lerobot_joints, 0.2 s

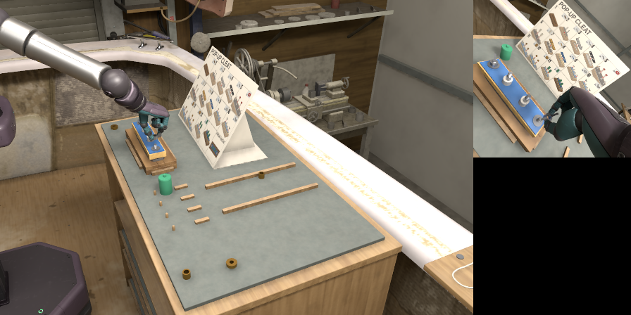R joints 61 47 27 71 19 48 -74, 556 -352 128, 0 1 -100, 95 31 1, 4, tips 15 34 124, 16 61 125, 7 45 63, -10 43 56, -22 42 51. Torso joints 706. Base. Camera 275 -1570 792, 36 78 -52, 91 -42 0
{"j1.pos": 61.3, "j2.pos": 47.4, "j3.pos": 26.8, "j4.pos": 71.5, "j5.pos": 18.6, "j6.pos": 48.2, "j7.pos": -73.8, "grip.pos": 4, "thumb_x.pos": 15.3, "thumb_y.pos": 34.4, "thumb_z.pos": 123.9, "index_x.pos": 15.6, "index_y.pos": 61.4, "index_z.pos": 124.9, "middle_x.pos": 6.9, "middle_y.pos": 44.7, "middle_z.pos": 62.6, "ring_x.pos": -9.7, "ring_y.pos": 42.5, "ring_z.pos": 56.1, "little_x.pos": -21.8, "little_y.pos": 41.5, "little_z.pos": 50.7, "t1.pos": 705.6, "forward.pos": 0.0, "left.pos": 0.0, "turn_left.pos": 0.0}

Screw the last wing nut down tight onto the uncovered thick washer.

{"j1.pos": 62.5, "j2.pos": 47.6, "j3.pos": 28.0, "j4.pos": 74.0, "j5.pos": 19.6, "j6.pos": 45.1, "j7.pos": -76.1, "grip.pos": 0, "thumb_x.pos": 16.2, "thumb_y.pos": 44.0, "thumb_z.pos": 121.1, "index_x.pos": 17.5, "index_y.pos": 51.5, "index_z.pos": 121.7, "middle_x.pos": 6.9, "middle_y.pos": 44.8, "middle_z.pos": 62.6, "ring_x.pos": -9.8, "ring_y.pos": 42.8, "ring_z.pos": 56.0, "little_x.pos": -21.4, "little_y.pos": 41.2, "little_z.pos": 50.9, "t1.pos": 705.6, "forward.pos": 0.1, "left.pos": -0.2, "turn_left.pos": 0.0}
